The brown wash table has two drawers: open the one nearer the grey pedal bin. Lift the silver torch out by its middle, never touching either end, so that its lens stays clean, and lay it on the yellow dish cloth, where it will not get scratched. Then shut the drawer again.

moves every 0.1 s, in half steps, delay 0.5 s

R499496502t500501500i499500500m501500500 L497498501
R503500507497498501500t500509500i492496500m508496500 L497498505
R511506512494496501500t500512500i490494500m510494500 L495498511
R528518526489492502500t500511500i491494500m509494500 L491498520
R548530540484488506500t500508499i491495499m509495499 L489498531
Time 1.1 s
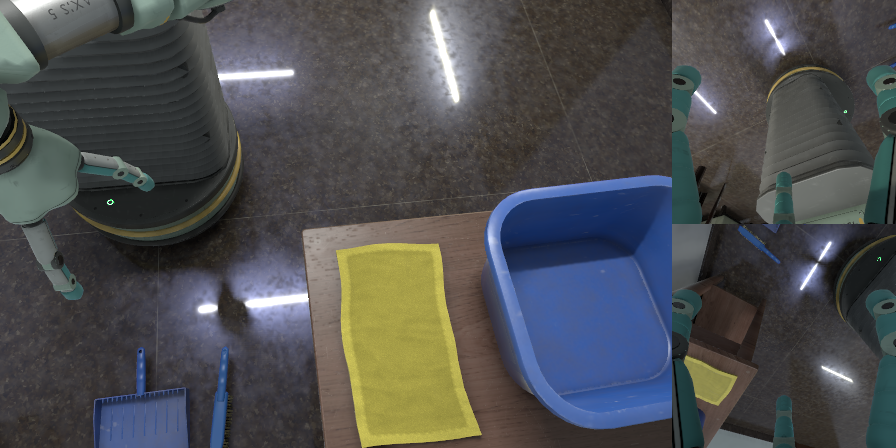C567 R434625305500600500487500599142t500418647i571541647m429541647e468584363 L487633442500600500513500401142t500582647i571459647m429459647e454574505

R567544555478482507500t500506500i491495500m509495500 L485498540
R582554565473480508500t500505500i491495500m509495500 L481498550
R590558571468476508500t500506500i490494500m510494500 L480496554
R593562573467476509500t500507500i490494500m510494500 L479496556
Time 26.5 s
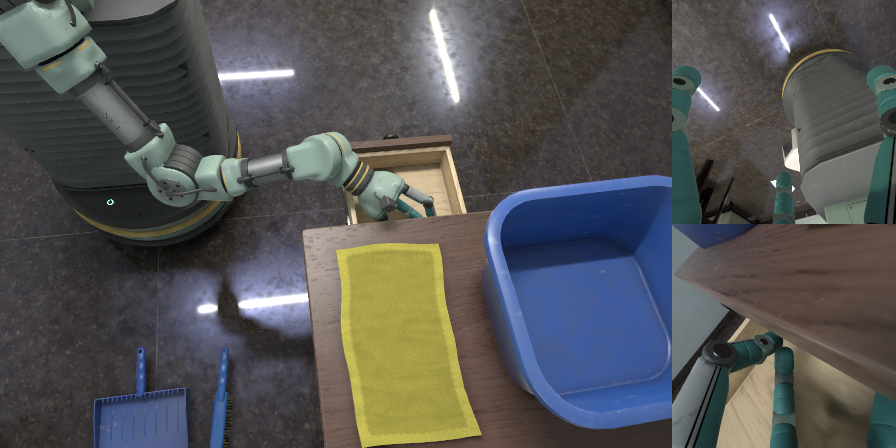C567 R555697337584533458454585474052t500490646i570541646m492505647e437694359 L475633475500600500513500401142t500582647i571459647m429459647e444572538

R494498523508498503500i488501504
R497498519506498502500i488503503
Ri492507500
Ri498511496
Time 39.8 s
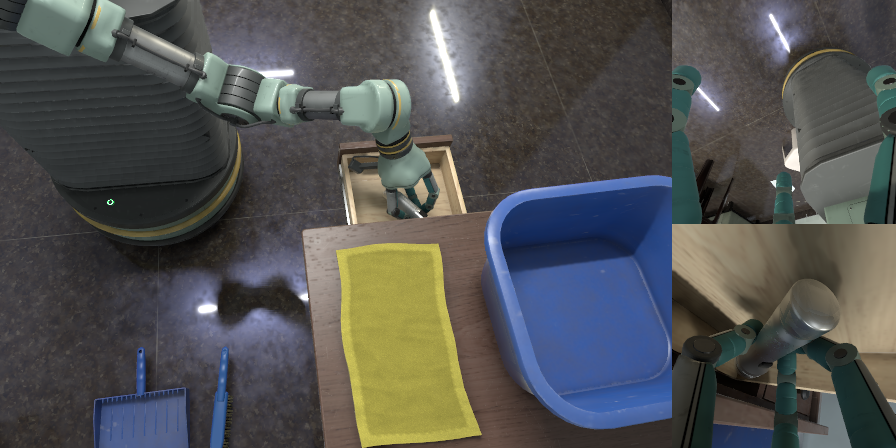C567 R548698350539587470567495574016t500471651i507505647m492508647e465675391 L475633475500600500513500401142t500582647i571459647m429459647e444572538

R462414513476504474500
R469422489477510477500
R478436461481514482500
R486454428486520488500
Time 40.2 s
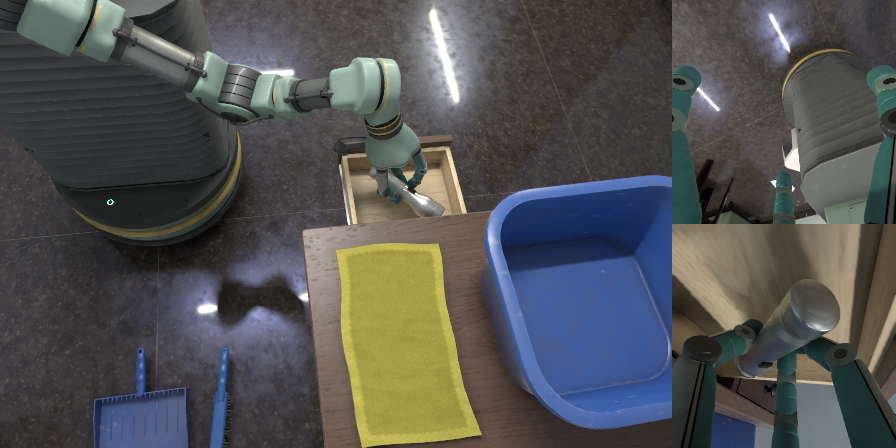C567 R541690359538590479557495582016t500471651i507505647m492508647e464677393 L475633475500600500513500401142t500582647i571459647m429459647e444572538

R493470403492522494500
R497482387496524499500e514478437
R500486379496524502500e516472431
R501488377496526502500e514468430
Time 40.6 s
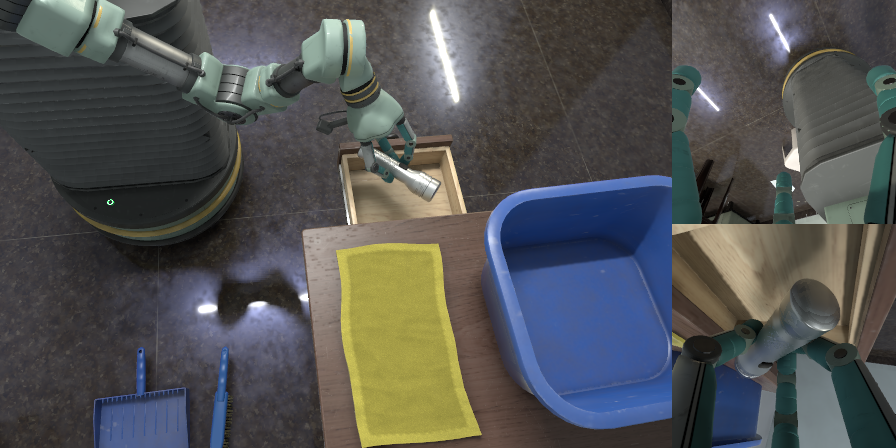C567 R536677360549581467558498581016t500471651i507505647m492508647e462680395 L475633476500600500513500401142t500582647i571459647m429459647e444572538

R501486377497526501500
R500486379497526501500
R500486379497526501500
R499486381496526502500
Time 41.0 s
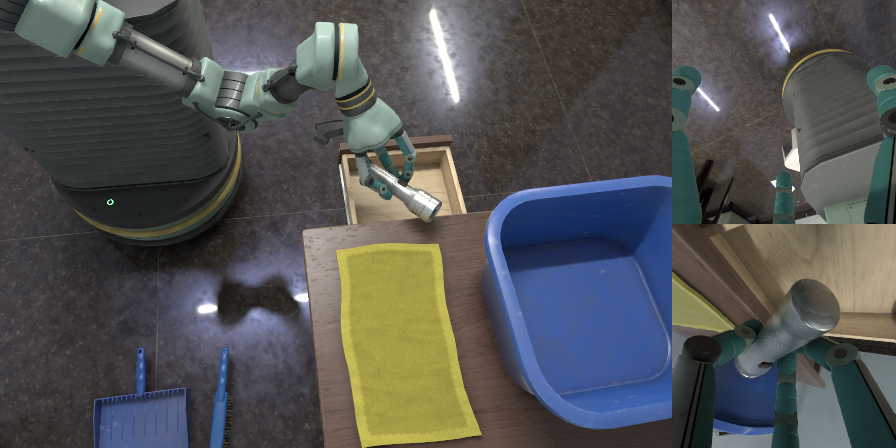C567 R535672343547577457568500573016t500471651i507505647m492508647e464677385 L475633475500600500513500401142t500582647i571459647m429459647e444572538

R500486382497524501500
R499486391497522501500e510446439
R497486404497520501500e509446443
R498488428497516501500
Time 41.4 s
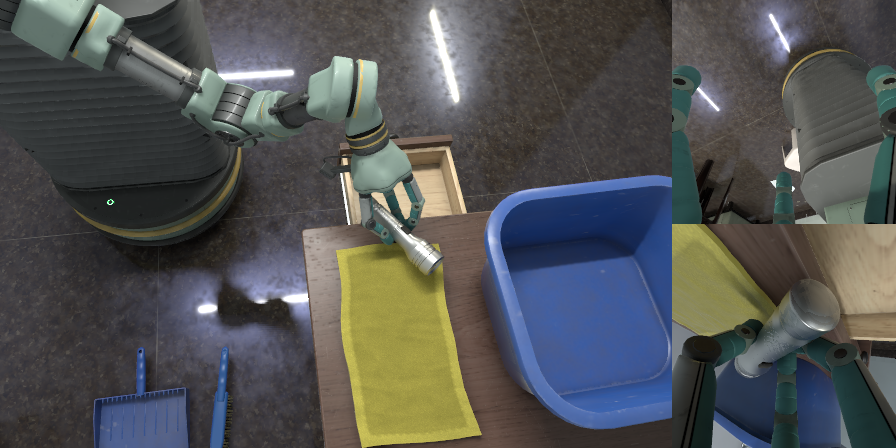C567 R536671321538577449579501562016t500471651i507505647m492508647e466670374 L475633475500600500513500401142t500582647i571459647m429459647e444572538

R498490453497510501500
R497492476
R498492492500502500500
hold
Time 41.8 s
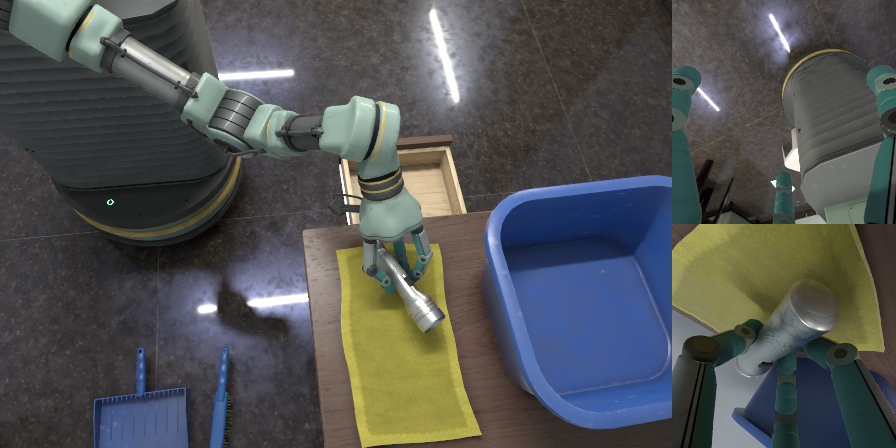C567 R536670301530577444587503550016t500471651i507505647m492508647e468661364 L475633475500600500513500401142t500582647i571459647m429459647e444572538

hold
R496496502498500499500
hold
hold
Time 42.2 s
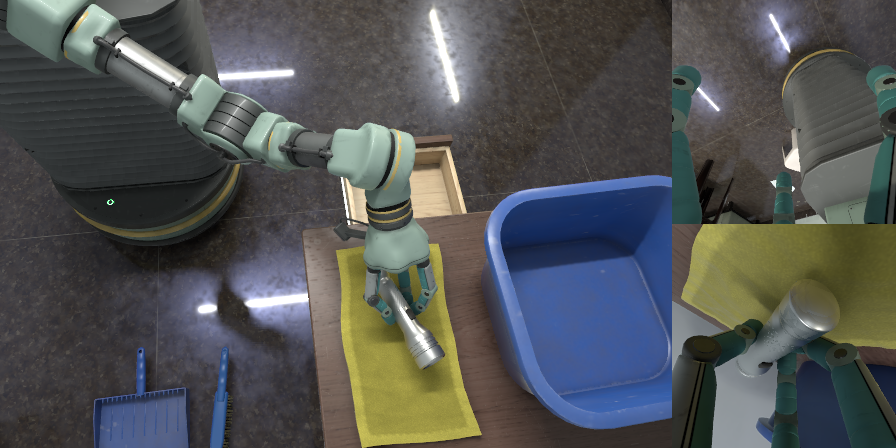C567 R536669292526577441589504545016t500471651i507505647m492508647e469657361 L475633475500600500513500401142t500582647i571459647m429459647e444572539

R498500503499500502500
R498506503501500503500
R498518503502498504500
R496526502504498505500
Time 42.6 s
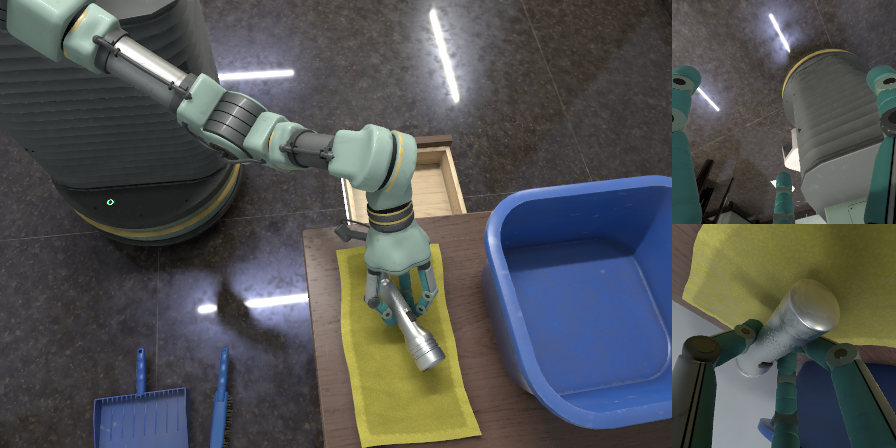C567 R536669292526577441590504544016t500471651i507505647m492508647e469657361 L475633475500600500513500401142t500582647i571459647m429459647e444572539

R496530502
R496526502
R496516502
R496508502500500500500
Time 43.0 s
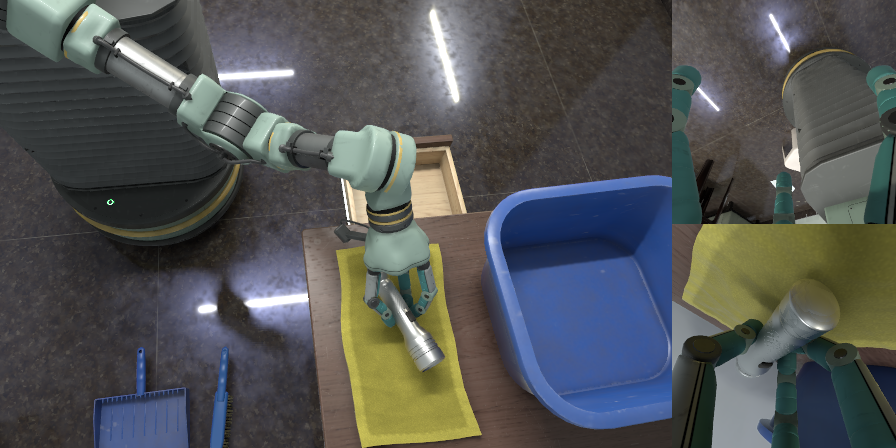C567 R536670292525577441590505544016t500471651i507505647m492508647e469657361 L475633475500600500513500401142t500582647i571459647m429459647e444572539

hold
hold
hold
hold
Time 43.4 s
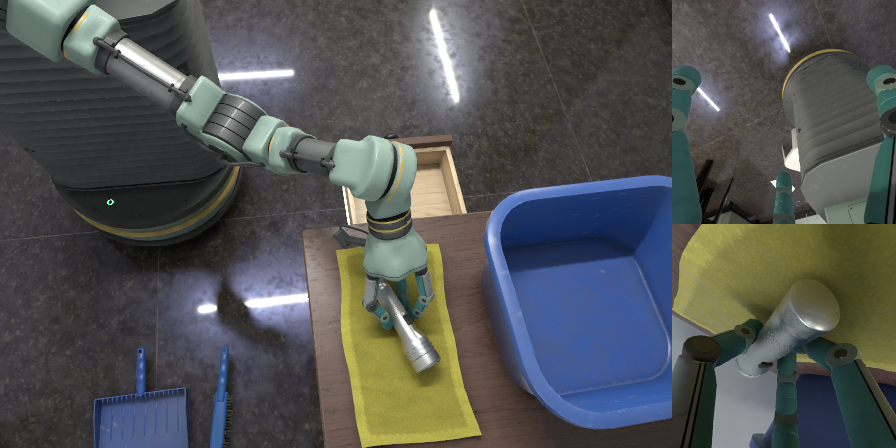C567 R536676292524579443589506545016t500471651i507505647m492508647e468659361 L475633475500600500513500401142t500582647i571459647m429459647e444572538

hold
R498494503
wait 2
R498494503t500488499i506503500m494503500
Rt500483501
R498494503t500481501i506504500m494504500
R498496503t500481499i505504500
Rt500489497i503501500m499499500
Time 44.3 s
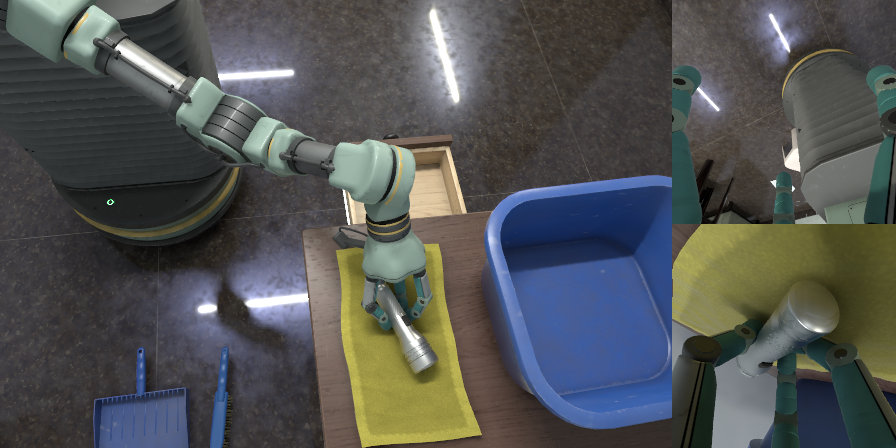C567 R535677293524579443589506545016t500471651i507505647m492508647e468660361 L475633475500600500513500401142t500582647i571459647m429459647e444572538

Rt500492496i502500501
Rt500494497m500497500
Rt500496498
Rt500498499
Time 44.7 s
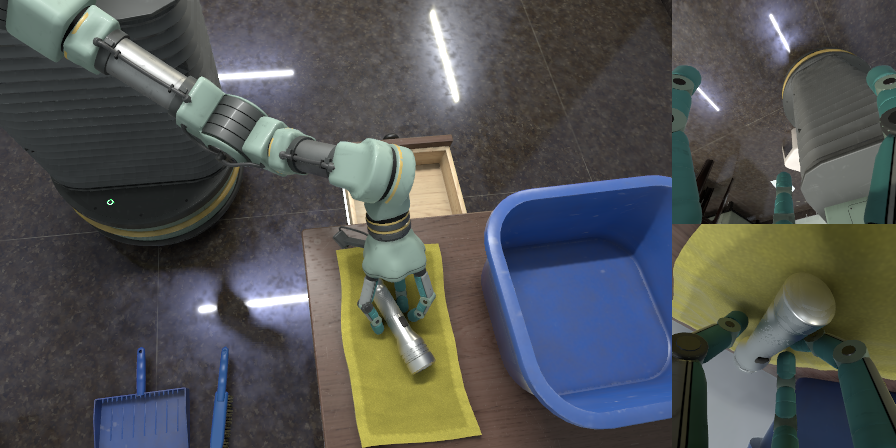C567 R535676293524579443589506545037t500451651i512508646m487511647e468659361 L475633475500600500513500401142t500582647i571459647m429459647e444572538

hold
Rt500501500
hold
hold
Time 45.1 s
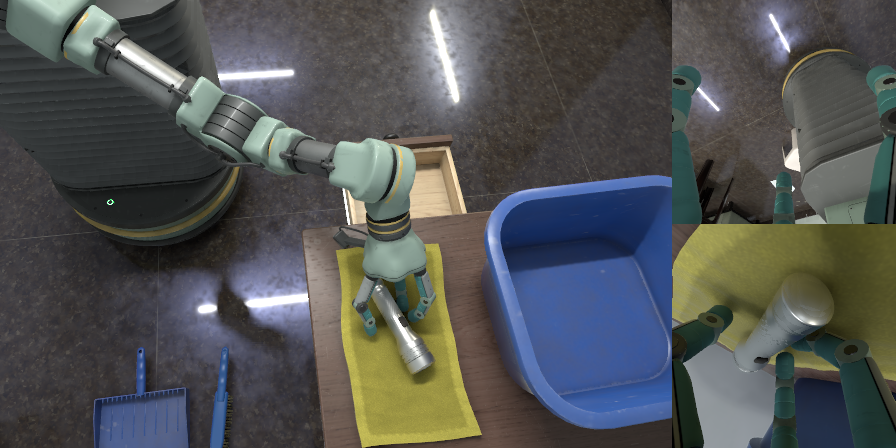C567 R536677293524579443589506545043t500441647i512507646m486508647e468659361 L475633475500600500513500401142t500582647i571459647m429459647e444572538

R499490502t500507500i497498501m505497500
R498482503
R499468512499498502500i497498500m506497499
R497458522498498503500t500504499i495497499m506497499
R494450544494494505500t500505500i495497500m505497500
R491452564489492509500t500505500m504497500e507510529
R488462586484488516500t500505500i496498500e504526541
R489476601481486521500t500505500
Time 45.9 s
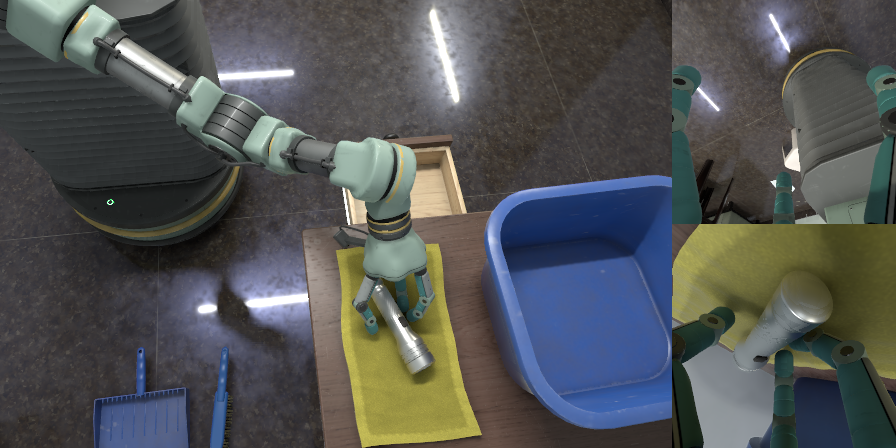C567 R536676293524579443589506545034t500448647i510506647m490506647e468659361 L475633475500600500513500401142t500582647i571459647m429459647e444572538

R493494616477482523500t500505500
R498508627474480524500t500505500
R501520634472478527500t500505500
R503526638471478529500t500505500
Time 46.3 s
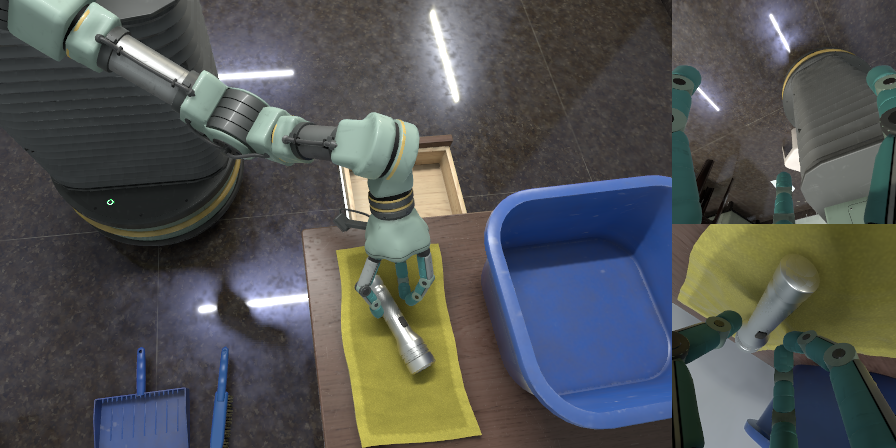C567 R535668300523577441587511548025t500453647i507503648m493503648e469660366 L475633475500600500513500401142t500582647i571459647m429459647e444572538

R503528638470478530500t500505500
R505528639471478529500t500505500e484532588
R503530638471478529500t500505500e482528584
R505530639471478529500t500505500e481520581
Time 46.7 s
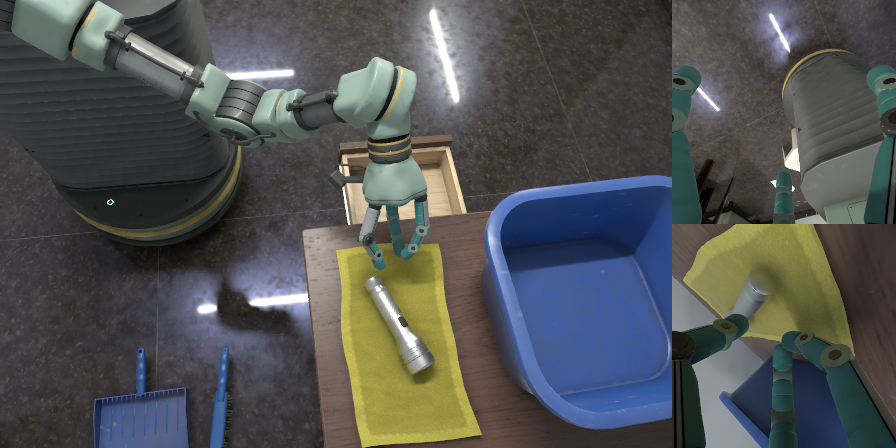C567 R534668320520571433579529554021t500459647i506503648m493502648e469668379 L475633475500600500513500401142t500582647i571459647m429459647e444572538

R505530639471478529500t500505500e481516581
R505528639471478529500t500505500
R503532635473478530500t500506500
R503534630474478528500t500506500
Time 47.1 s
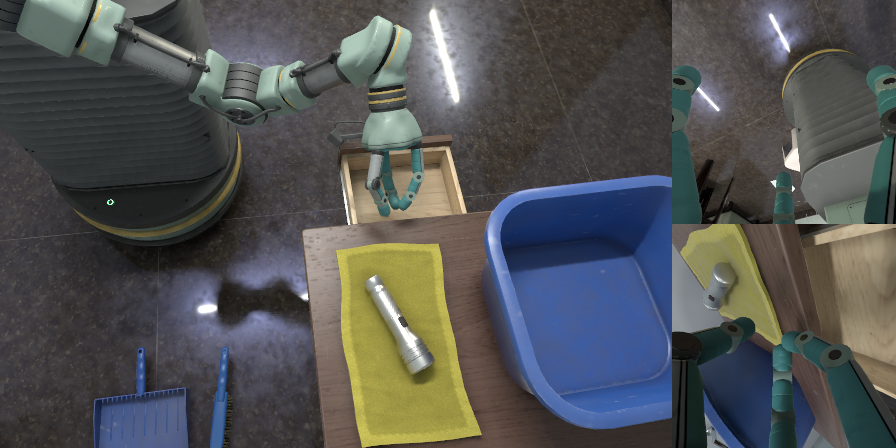C567 R535672343518562424564552557017t500465647i506503648m493502648e466675395 L475633475500600500513500401142t500582647i571459647m429459647e444572538

R503542620476482525500t500506500 L498496499
R502552608479484520500t500506500
R500568589485488514500t500506500
R498576571492492509500t500506500
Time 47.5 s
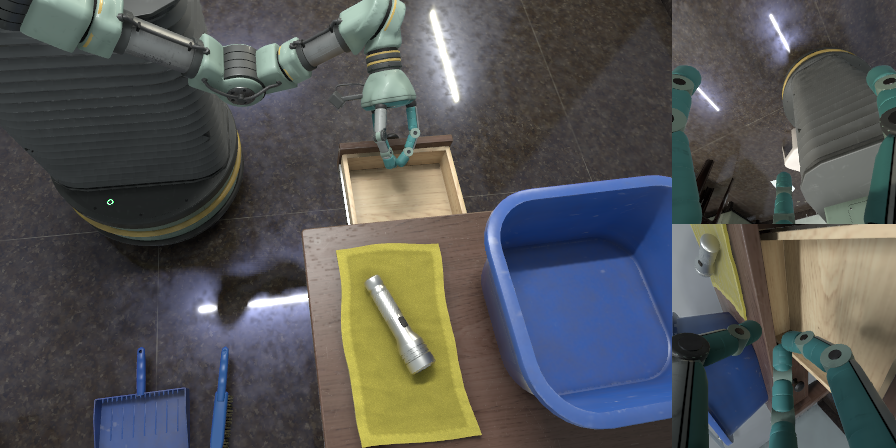C567 R537678367518551416546571553013t500471647i506503648m493502648e462677409 L475633476500600500513500401142t500582647i571459647m429459647e444572538

R496574548494494505500t500506500
R498562528t500506500
R500540500t500506500
R504522473502498501500t500506500
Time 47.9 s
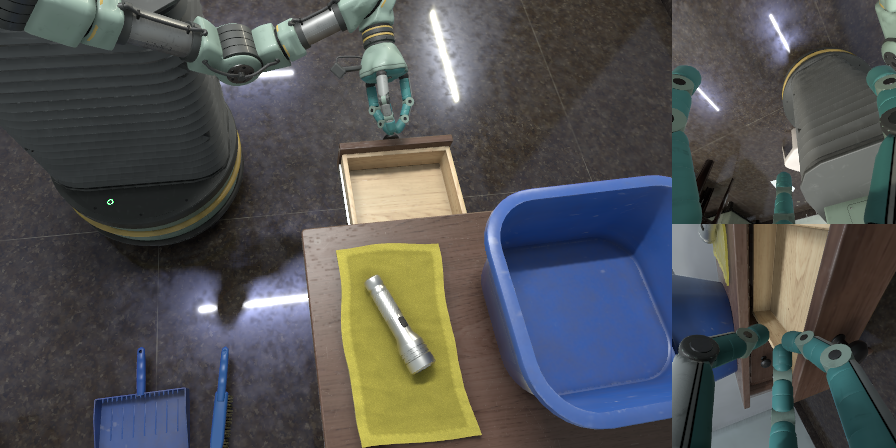C567 R538686387521542411529584546008t500478647i506503648m493502648e459677420 L475633476500600500513500401142t500582647i571459647m429459647e444572538

R506506441t500506500
R509500419t500506500
R512498397t500505500
R513498385t500504498i493496496m508496496e509514426
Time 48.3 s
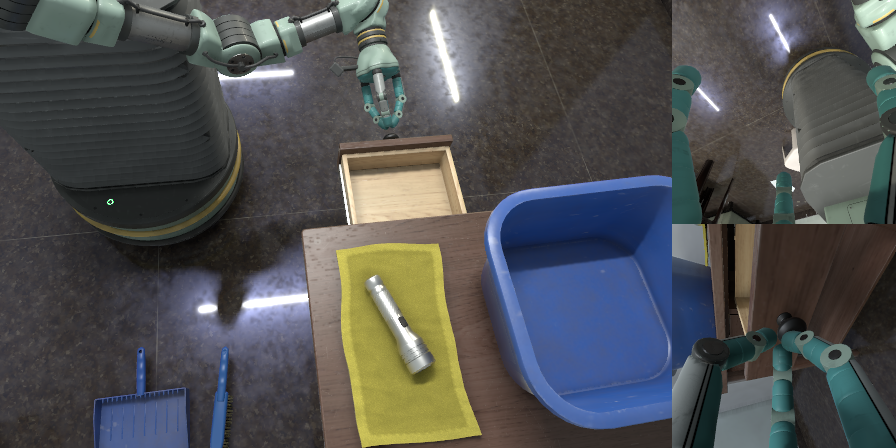C567 R538698395522539411525587544003t500486647i506503648m493502648e459677422 L475633476500600500513500401142t500582647i571459647m429459647e444572538

R513496381t500510494i485491490m515491490e511510423
R514496379t500515490i478487484m522487484e511506420
R514496379t500512493i482489487m519489487
R513496381t500505497i491494494m510494494
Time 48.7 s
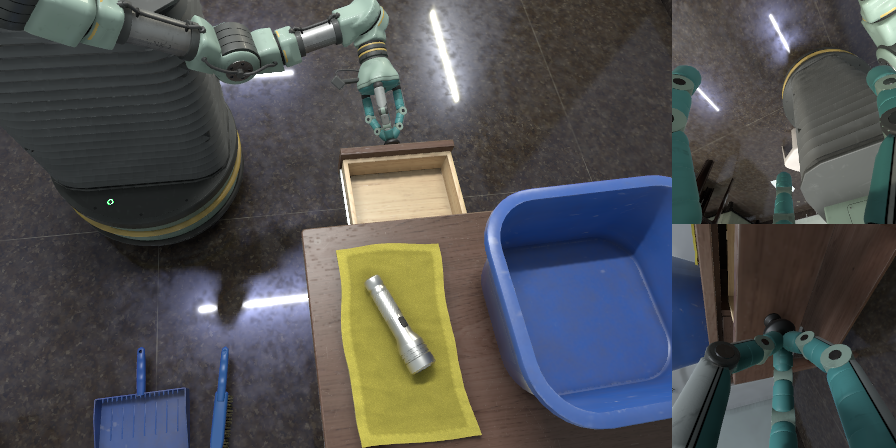C567 R539700386523539411524586544000t500492647i506504648m493503648e459680415 L475633476500600500513500401142t500582647i571459647m429459647e444572538

R513496385t500502499i495496496m506496496
R511496394
R509496412t500502498m506496496
R507496430
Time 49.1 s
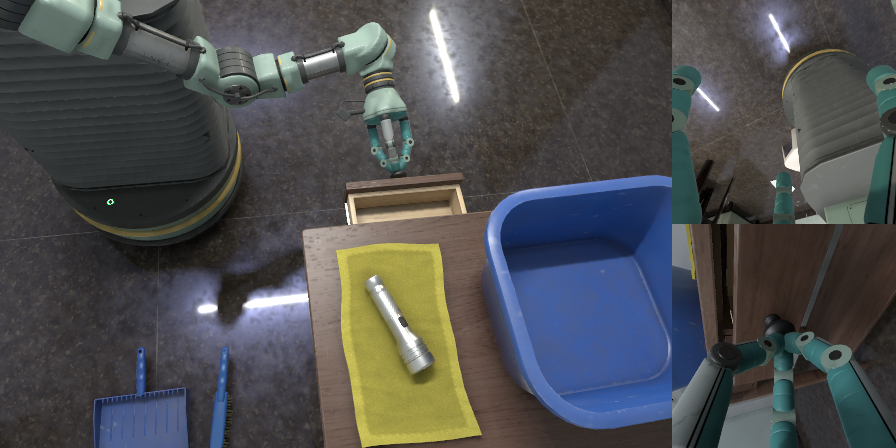C567 R542700366523539411524586544000t500494646i505504648m494503648e460682402 L475633476500600500513500401142t500582647i571459647m429459647e444572538

R504496452
R502496465i495496497
R501496477
R502496479m506497497
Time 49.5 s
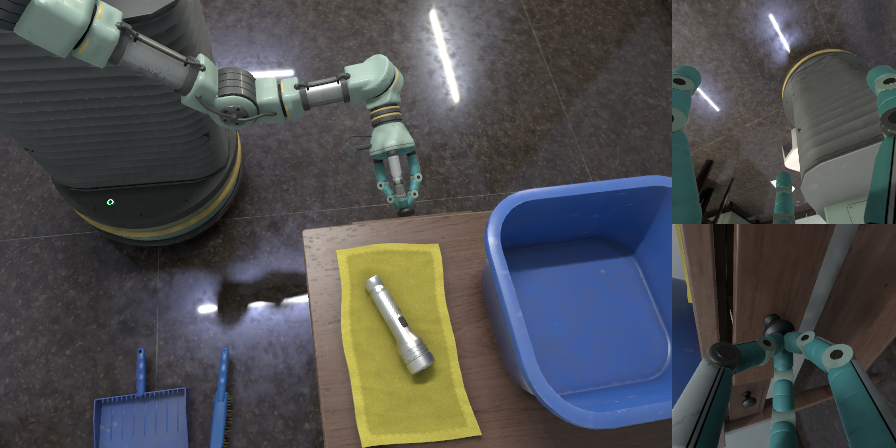C567 R544700347523539411524586544000t500493646i506504647m494503648e461681391 L475633475500600500513500401142t500582647i571459647m429459647e444572538

R500496486
R499496487t500506497i490494494m510495494
Rt500513493i481488485m520489485
Rt500520487i472483475m528483475 L498498499
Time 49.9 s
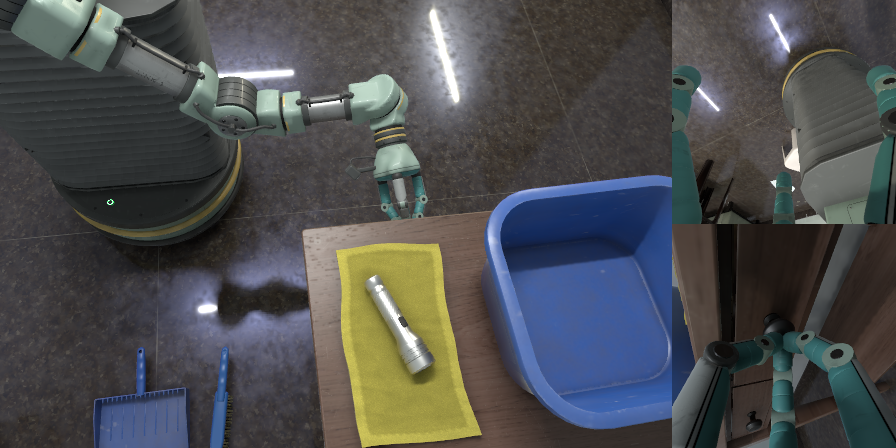C567 R545700338523540411524586544000t500491646i506503647m494502647e461680387 L475633475500600500513500401142t500582647i571459647m429459647e444572538

R498498492i472483476
Rt500520488
Rm528484477
R497496493t500519488i473484477m527484477
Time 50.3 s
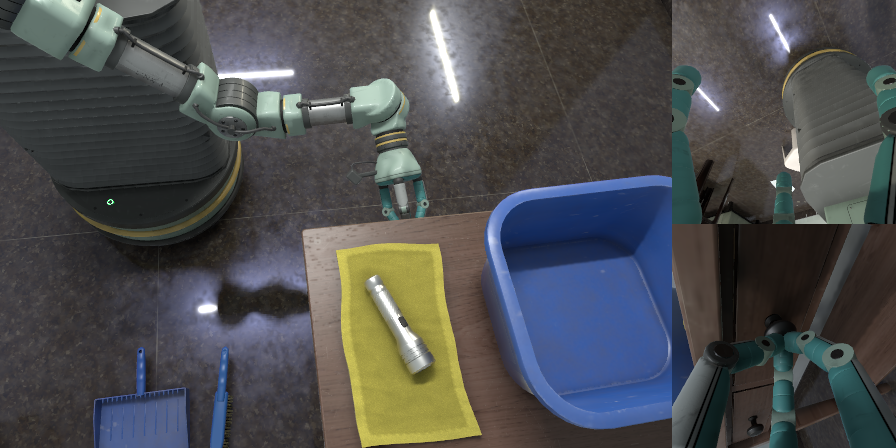C567 R546700337523540411524586545000t500493645i506503647m494503647e462680386 L475633476500600500513500401142t500582647i571459647m429459647e444572538

R496496499t500507495i484490487m516490487
R494494508t500485501i508504498m492504498
R492488526t500473502i525514500m474514500
R490482547t500469503i527516501m473516501
R489476565t500474502i522513502e502500533 L497498501
R487474576t500489500e501500537
R488474574t500497500e503498538
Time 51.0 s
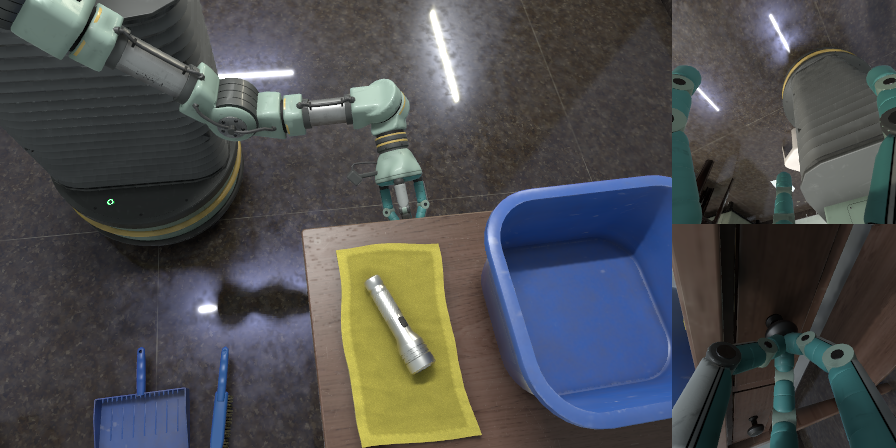C567 R546700337523540411524586545000t500494644i506503646m494503646e462680386 L475633476500600500513500401142t500582647i571459647m429459647e444572538

R488478564t500501500
R491484549
R494486534
hold
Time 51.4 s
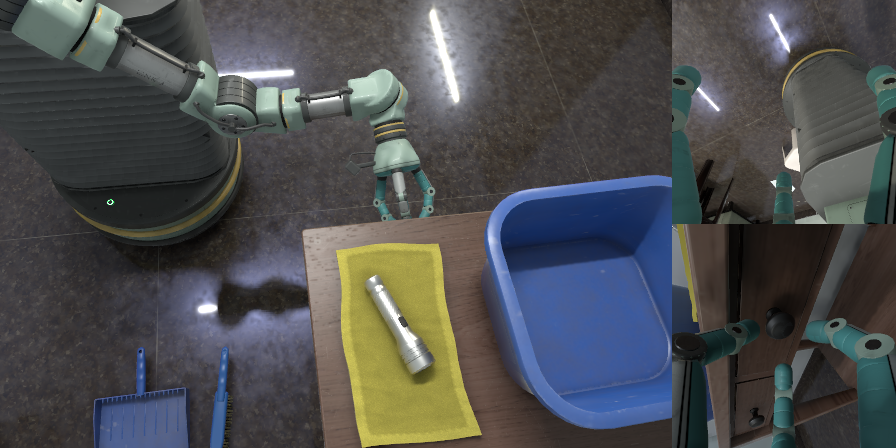C567 R545697344523540411524586545057t500462647i531518647m469518647e461681391 L475633475500600500513500401142t500582647i571459647m429459647e444572538

hold
hold
R497498501
hold
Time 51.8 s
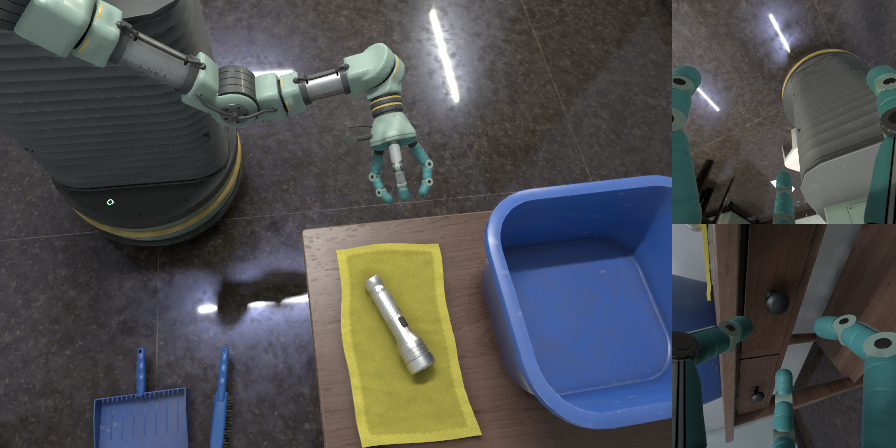C567 R543694355523540411524586545060t500462647i533519647m467519647e461681397 L475633475500600500513500401142t500582647i571459647m429459647e444572538

hold
hold
hold
hold
R497498498
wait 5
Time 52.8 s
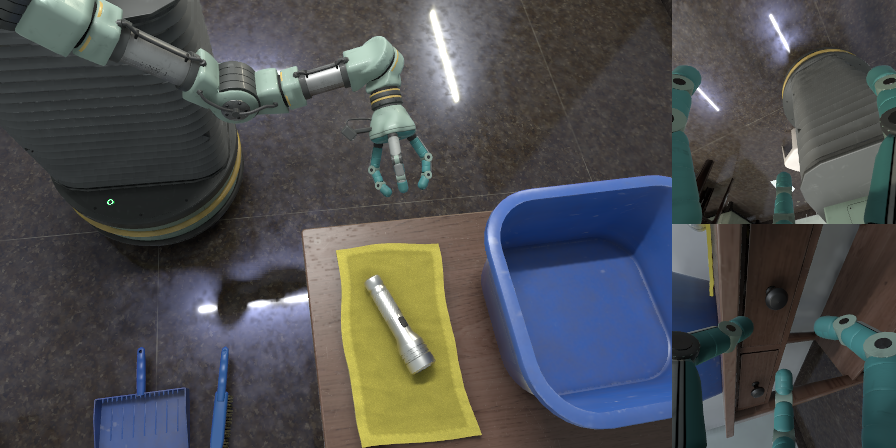C567 R543694356523539411524586544060t500462647i533519647m467519647e461681397 L475633475500600500513500401142t500582647i571459647m429459647e444572538

hold
hold
hold
hold
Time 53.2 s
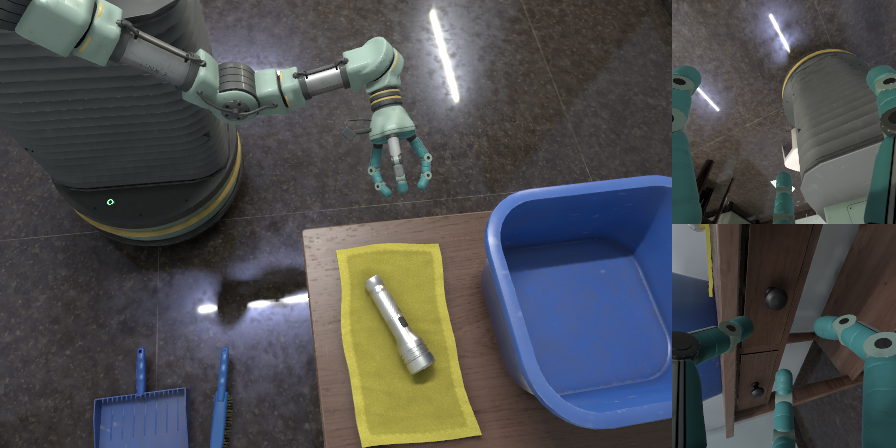C567 R543694356523539411524586544060t500462647i533519647m467519647e461681397 L475633475500600500513500401142t500582647i571459647m429459647e444572538

hold
hold
hold
hold
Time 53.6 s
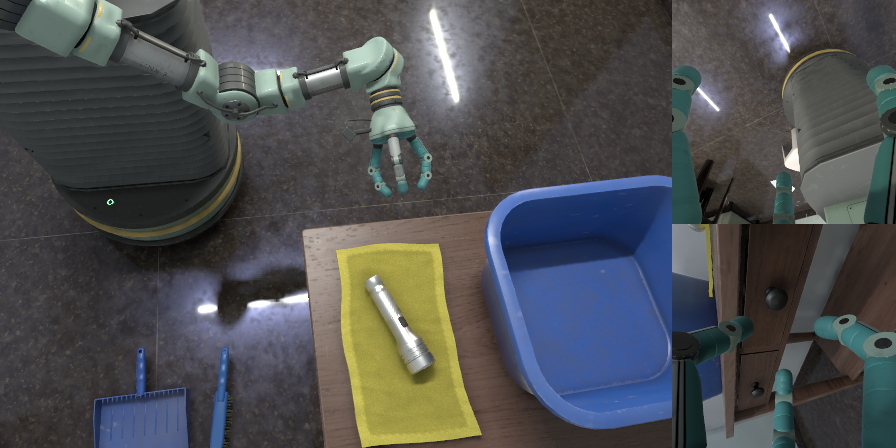C567 R543694356523539411524586544060t500462647i533519647m467519647e461681397 L475633475500600500513500401142t500582647i571459647m429459647e444572538

done
